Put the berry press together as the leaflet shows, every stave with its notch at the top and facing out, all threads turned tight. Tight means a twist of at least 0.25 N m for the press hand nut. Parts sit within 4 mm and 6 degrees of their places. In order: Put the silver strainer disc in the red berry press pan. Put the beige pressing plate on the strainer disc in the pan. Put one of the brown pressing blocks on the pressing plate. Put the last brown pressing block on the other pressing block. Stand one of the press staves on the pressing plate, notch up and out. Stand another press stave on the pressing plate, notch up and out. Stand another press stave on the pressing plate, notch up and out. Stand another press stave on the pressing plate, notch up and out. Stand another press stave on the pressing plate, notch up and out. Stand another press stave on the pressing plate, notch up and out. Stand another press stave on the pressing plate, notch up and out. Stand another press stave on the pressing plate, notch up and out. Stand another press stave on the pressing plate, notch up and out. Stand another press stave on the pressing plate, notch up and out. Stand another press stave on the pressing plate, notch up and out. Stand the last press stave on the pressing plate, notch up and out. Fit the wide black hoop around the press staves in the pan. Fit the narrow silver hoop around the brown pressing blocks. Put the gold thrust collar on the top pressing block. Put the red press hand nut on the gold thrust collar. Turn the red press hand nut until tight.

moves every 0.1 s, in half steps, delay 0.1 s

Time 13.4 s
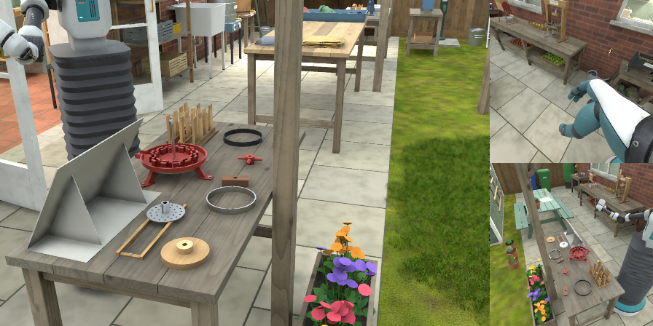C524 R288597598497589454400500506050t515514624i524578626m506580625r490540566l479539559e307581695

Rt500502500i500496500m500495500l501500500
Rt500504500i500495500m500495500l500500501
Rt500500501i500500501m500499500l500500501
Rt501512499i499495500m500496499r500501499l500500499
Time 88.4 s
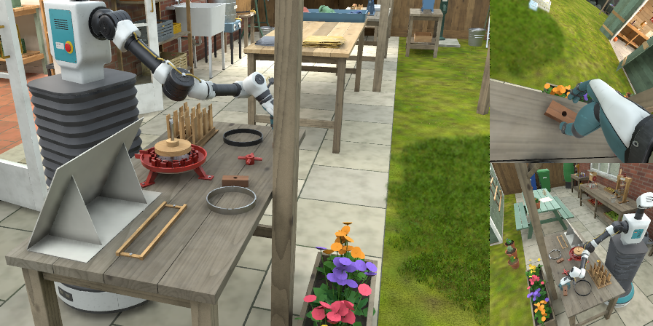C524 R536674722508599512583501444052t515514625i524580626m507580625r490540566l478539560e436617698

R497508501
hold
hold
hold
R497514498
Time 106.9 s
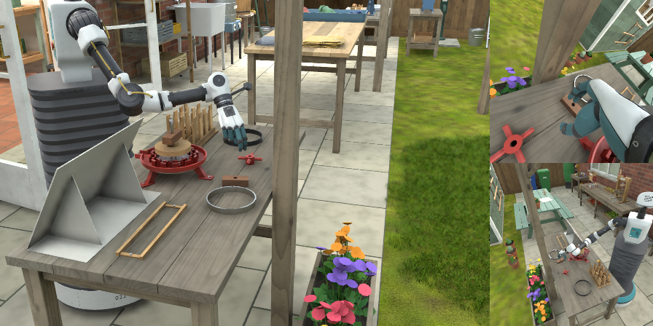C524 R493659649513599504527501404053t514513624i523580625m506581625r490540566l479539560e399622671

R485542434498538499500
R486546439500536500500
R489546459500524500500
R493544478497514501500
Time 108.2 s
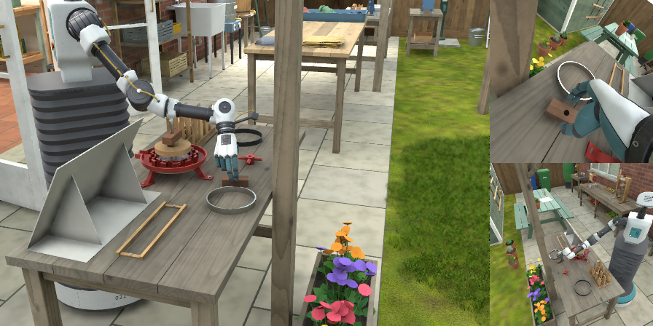C524 R490680632514599499494500400053t514513624i523580625m506581625r490540566l479539560e406621680

R496516502
R496504502500498500500
hold
hold
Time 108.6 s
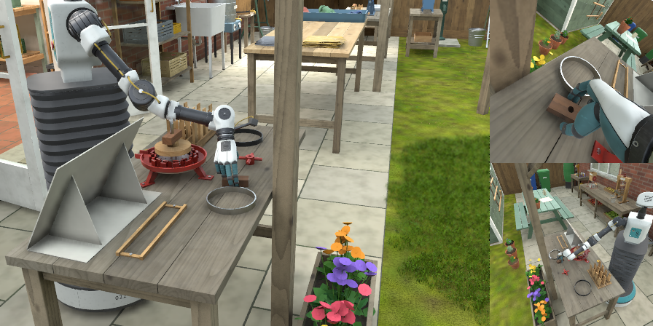C524 R490684632514599499494500400052t514513624i523580625m506580625r490540566l479539560e407621681

hold
hold
Rt501512500i500488500m500488500
hold
Rt500512500i500489500m500489500
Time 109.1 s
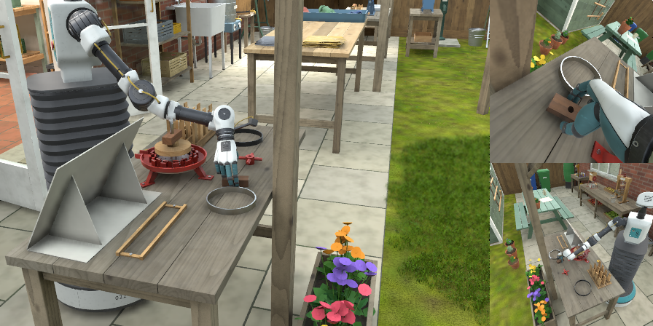C524 R490684632514599500494500400036t515521625i523572626m506572625r490540566l479539560e407621681

Rt500506499i500497499m500498499l500500499
Rt501517496i499493498m500494498r500500497l500500498
Rt503527491i499488496m500489495l501500497
Rt503524492r500500497
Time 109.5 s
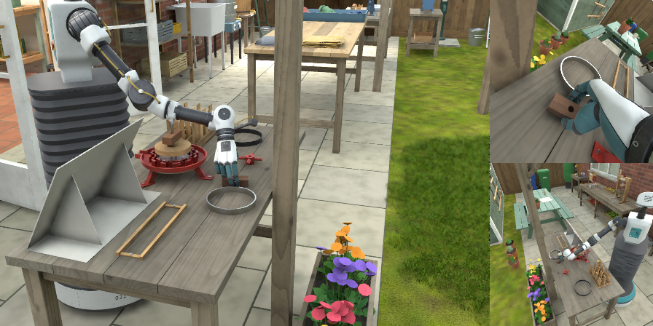C524 R490684632514599500494500400031t515524624i524570625m506571625r490540564l478539558e407621681

Rt502524493i499486497m499487496r500500497l501501497
Rt502523493r500500497
Ri498487497m499488496l500500498
Rt502521494i498488497m500490497r500500497l500500498
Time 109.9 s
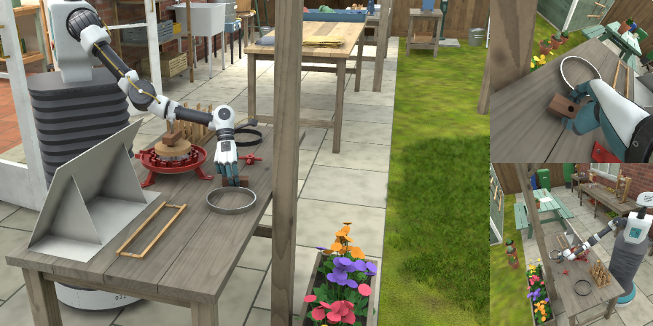C524 R490684632514599500494500400030t515524624i524570625m506570625r490540560l479540555e407621681

Rt502519495i499490497m500491497l500500498
Rt502517496i499490498r500501497l500501498
R496494502i499491498m500492498l500501498
Rt501516496
Rr499501499l500501499
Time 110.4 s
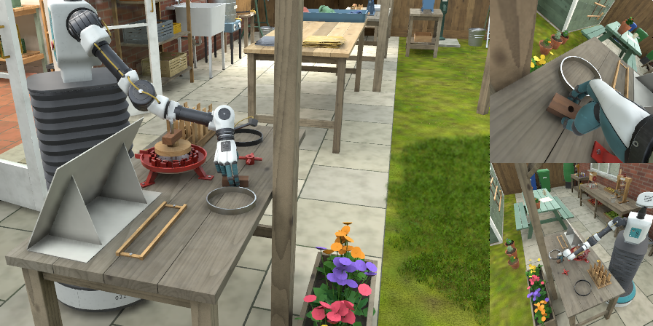C524 R490684632514599500494500400031t515524624i524570625m507570625r490541557l478541552e407621681

Rt501515496i499492498m499493497l500501499
Rr500501499
R497490501r500501499
R497470501t502517496i499491498r500502499
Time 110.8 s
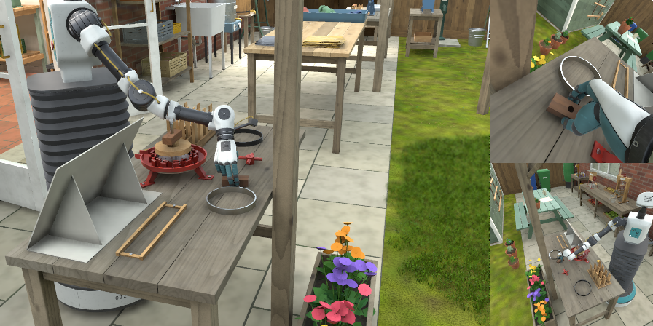C524 R489683632514599500494500400031t515523624i523569625m506570625r490542556l478542551e406621680

R497446501t502519496m500492498
R498416506500494500500t502519495i499490497
R502396511500486500500
R506396519500476500500m500491497
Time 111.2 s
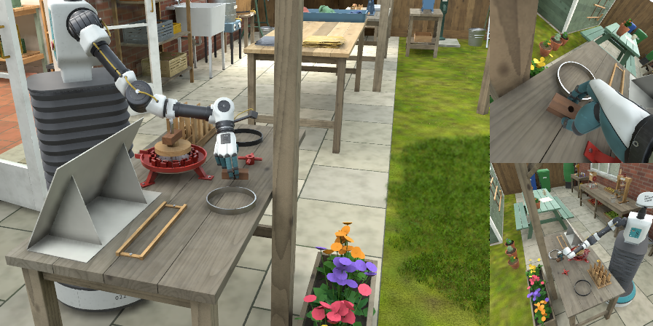C524 R490674632514599500496500400031t515524624i523569625m506570625r490543556l478542551e404621676

R511408527500466500500
R513422531502462501500
R515428532502460501500
R515434532500460500500
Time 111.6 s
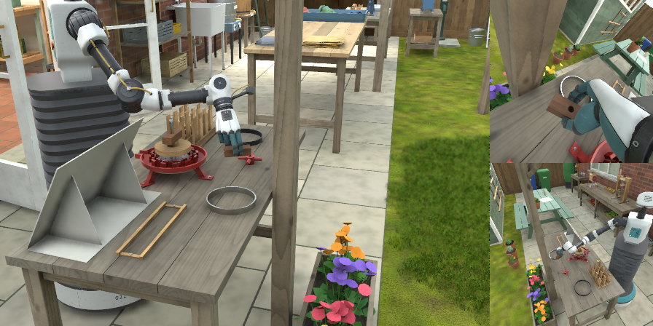C524 R493654638514599503521500402031t515524624i524569625m507570625r490543556l478542551e399615664

R513442531500460500500
R516452530500462500500
R516462530500462500500
R515476532501460498500
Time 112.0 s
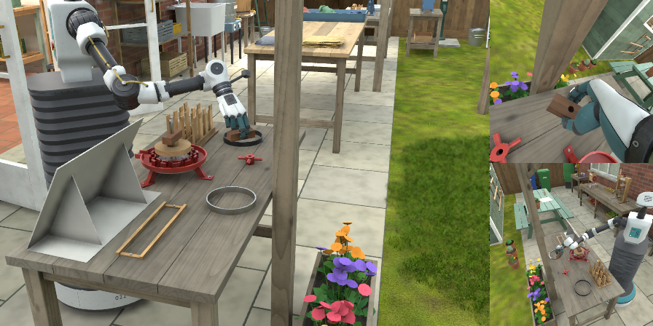C524 R495644643512599506545500410031t515524624i524569625m507570625r490543556l478542551e398612659

R515486532501460498500
R515492532500462500500
R515494532500462500500
R515496532500460500500
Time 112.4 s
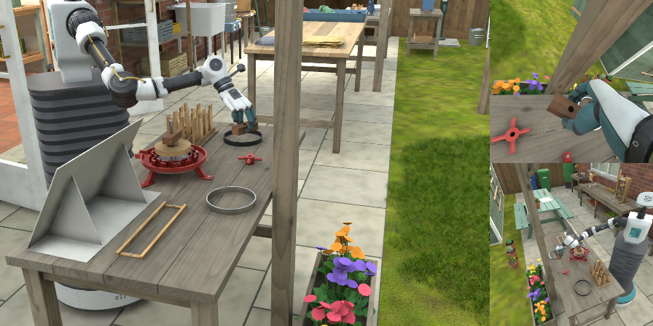C524 R499641651509599510570500429031t515524624i524569625m507570625r490543556l478542551e397609656

R514498529500460500500
R516500530501462498500
R515502532501462498500
R515506532500462500500
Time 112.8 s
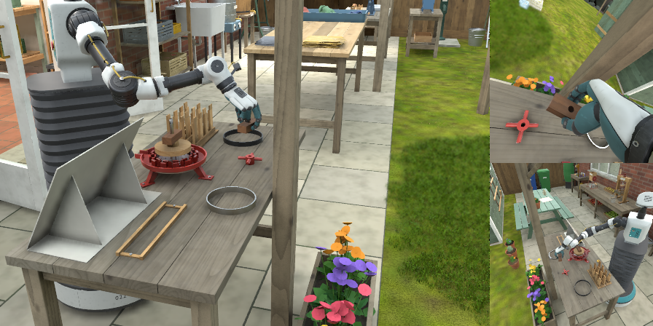C524 R503642657506599512588500452031t515524624i524569625m507570625r490543556l478542551e398609657

R515508532500462500500
R515510532501462498500
R515510532501460498500
R513510531498462499500
